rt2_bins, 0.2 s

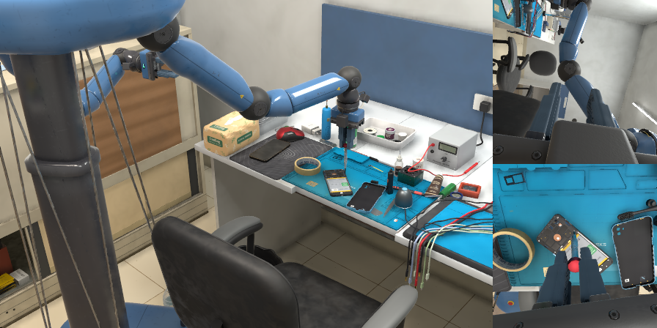R 408 -689 880, 0 0 -100, -41 -91 0, 16. L 473 -113 1096, -35 -94 -1, -1 0 100, 35. Base. Camera -1325 -737 1774, 85 19 -49, 19 -98 -4

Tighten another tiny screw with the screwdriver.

0 128 128 129 128 128 206 254 128 128 128 128 128 128 161 128 128 128
